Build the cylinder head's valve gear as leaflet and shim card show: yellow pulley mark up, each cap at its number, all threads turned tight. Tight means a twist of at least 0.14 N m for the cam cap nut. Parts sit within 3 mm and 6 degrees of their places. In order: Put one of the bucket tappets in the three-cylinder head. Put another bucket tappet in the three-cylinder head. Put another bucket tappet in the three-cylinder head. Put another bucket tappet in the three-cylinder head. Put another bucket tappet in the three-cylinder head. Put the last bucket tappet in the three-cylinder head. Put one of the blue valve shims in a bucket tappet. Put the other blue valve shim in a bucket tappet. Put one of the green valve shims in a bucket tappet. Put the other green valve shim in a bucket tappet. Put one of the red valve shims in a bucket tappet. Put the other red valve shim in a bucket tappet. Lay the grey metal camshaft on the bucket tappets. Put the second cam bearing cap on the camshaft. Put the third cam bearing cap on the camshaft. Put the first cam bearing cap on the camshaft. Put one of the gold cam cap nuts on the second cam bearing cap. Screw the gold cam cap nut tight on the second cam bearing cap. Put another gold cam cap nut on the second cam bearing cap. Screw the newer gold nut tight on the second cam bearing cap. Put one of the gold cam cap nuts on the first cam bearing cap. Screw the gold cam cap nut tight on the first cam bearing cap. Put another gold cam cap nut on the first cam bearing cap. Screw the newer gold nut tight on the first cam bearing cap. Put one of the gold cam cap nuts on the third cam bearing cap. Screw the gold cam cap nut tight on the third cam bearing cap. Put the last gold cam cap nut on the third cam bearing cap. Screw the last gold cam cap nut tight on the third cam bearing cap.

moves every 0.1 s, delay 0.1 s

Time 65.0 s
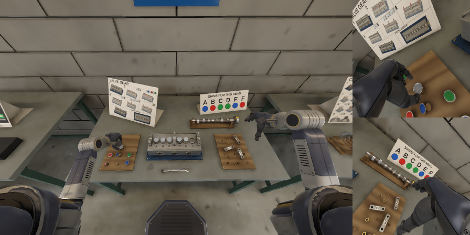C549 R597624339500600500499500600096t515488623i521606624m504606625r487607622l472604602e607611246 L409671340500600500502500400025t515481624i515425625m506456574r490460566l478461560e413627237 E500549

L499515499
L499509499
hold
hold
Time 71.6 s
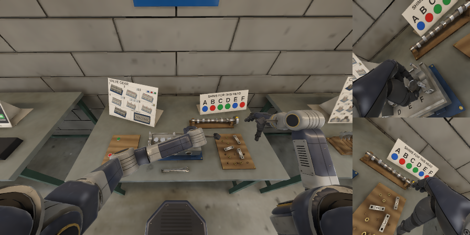C549 R597624339500600500499500600096t515488623i521606624m504606625r487607622l472604602e607611246 L523657343499600500502500400016t515474624i515432625m507454563r490458556l478458551e449616292 E500549

Lt500503500i500496500
Lt500507500i500495500m500501503r500501502l500501501
Lt500506500i500497500m500501506r501503503l501503503
Lr500501506l501502505
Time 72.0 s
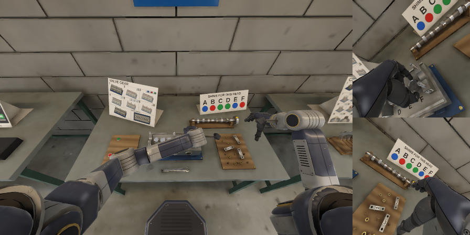C549 R597624339500600500499500600096t515488623i521606624m504606625r487607622l472604602e607611246 L523657343499600500502500400023t515479624i515426625m507455564r490459557l478459552e449616292 E500549

Lm500500506r500501504l501501503
Lm500501505r500500503l500500502
L499496499i500499500m500501505r500500502l500499503
L499490499r500500502l500500504
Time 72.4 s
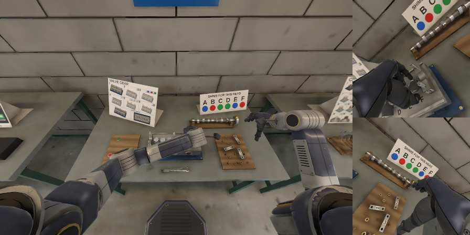C549 R597624339500600500499500600096t515488623i521606624m504606625r487607622l472604602e607611246 L523657343499600500502500400025t515481624i515426625m507456572r490460562l478461556e449616292 E500549

L499482499r500500502l500500503e501493508
L499473499r500500502
L498468500r500500502l501500501
L499467499
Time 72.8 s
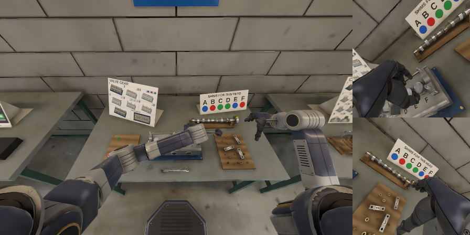C549 R597624339500600500499500600096t515488623i521606624m504606625r487607622l472604602e607611246 L523648343499600500502500400025t515481624i515425625m507457574r490460565l478461559e449613294 E500549

L499472498500500501500
L499480499
L499489499
L499495499
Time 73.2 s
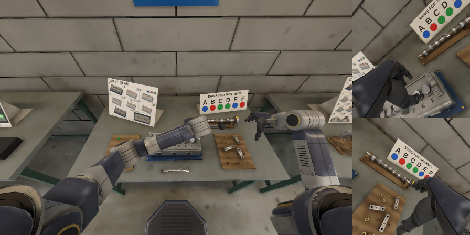C549 R597624339500600500499500600096t515488623i521606624m504606625r487607622l472604602e607611246 L523637343498600500502501400025t515481624i515425625m507457574r490460566l479461560e451610298 E500549

hold
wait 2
Lt500504501i500496501
Lt500513502i500486502
Lt500523500i500476500
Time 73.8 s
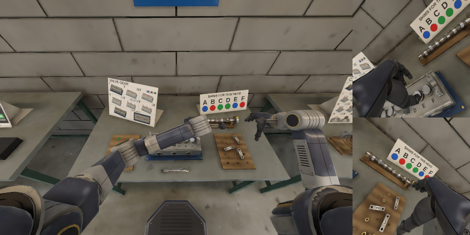C549 R597624339500600500499500600096t515488623i521606624m504606625r487607622l472604602e607611246 L523637343498600500502500400030t515484625i515422626m507457574r490460566l479461560e451609298 E500549

L499499499t501525498i501476497
Lt501518497i501485497
Lt500509498
hold
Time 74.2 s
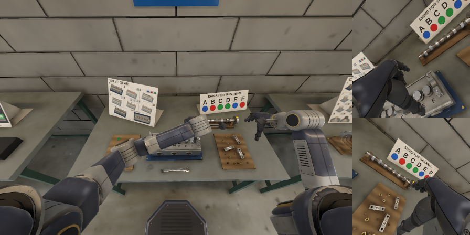C549 R597624339500600500499500600096t515488623i521606624m504606625r487607622l472604602e607611246 L523637343498600500502500400070t515510624i515395624m507457574r490460566l479461560e451609298 E500549

hold
L490500498t500492501i500504501
L479501497500501500500t500489501i500511501e481506496
L465502495500502500500t500487501i500512501e469510490
L454503494500502500500t500489497i500513495e462515483
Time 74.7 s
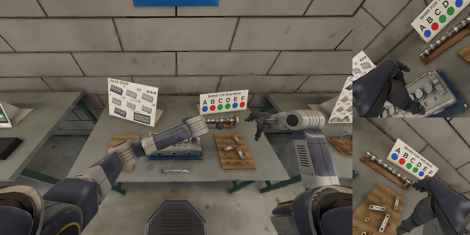C549 R596624339500600500499500600096t515488623i521606624m504606625r487607622l472604602e607611246 L519637342498600500501500400062t515505624i515400625m507457574r490460566l479461560e447611297 E500549

L449504493500502500500t500489490i500513487e460517476
L447504493500502500500t501487483i501513483e460516471
L447503493500502500500i501510488
L447504493500503500500t501489491i501508495
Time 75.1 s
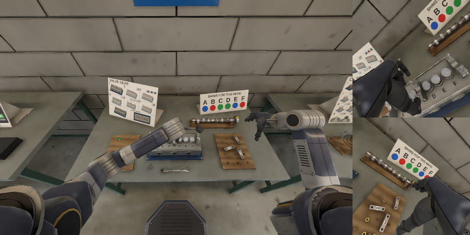C549 R597624339500600500499500600096t515488623i521606624m504606625r487607622l472604602e607611246 L498638340499600501498501400035t516488615i516420613m507457574r490460566l479461560e430618286 E500549

L447504494499503501500t499496498i500502499m500500499l500500499e470512459
L446505494499502501500t500499499i500503500m499500500e474508459
L446507494500502500500t500500499e478508455
L447508493500502500500t500494498i501508498m500500499r500500498l500500499e483507454
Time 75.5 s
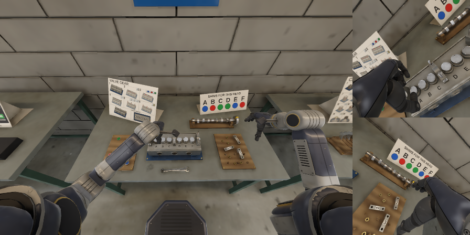C549 R597624339500600500499500600096t515488623i521606624m504606625r487607622l472604602e607611246 L475641337499600500494500400025t516481607i516426608m506457574r490460566l479461559e417623268 E500549

L447511493500502501500t500498500i500501500m500500501r500500501l500500501e487504456
L448514494500502501500t500498500i500503499m501500500r500499500l501500500
L448516494500502500500t501500501i500497501m500500501r500500501l500500501
L449518493499502500500
